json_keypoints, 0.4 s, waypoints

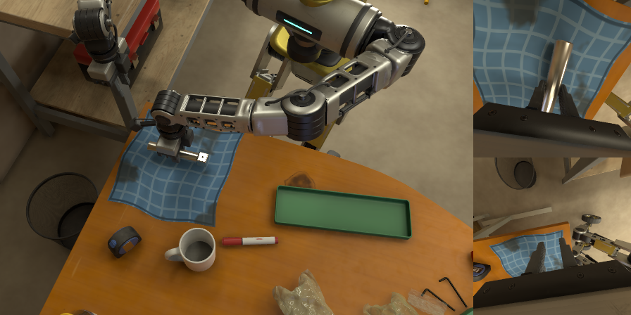R 407 -316 140, -3 8 -100, -95 -30 0, 28. L 443 -127 39, 0 1 -100, -95 -31 0, 27. Base. Camera 798 260 1018, -39 -23 -89, -55 84 2
{"right": {"points": [411.0, -326.1, 259.4, 430.5, -308.7, 139.9, 384.5, -323.2, 140.0]}, "left": {"points": [443.1, -127.4, 159.0, 420.3, -133.7, 39.1, 464.8, -119.4, 39.0]}, "base": [0.0, 0.0, 0.000]}

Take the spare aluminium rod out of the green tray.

{"right": {"points": [410.8, -326.1, 259.6, 430.3, -308.7, 140.1, 384.3, -323.1, 140.2]}, "left": {"points": [441.9, -127.7, 140.1, 412.0, -137.1, 20.0, 472.6, -117.6, 20.3]}, "base": [-0.1, 0.0, 0.000]}
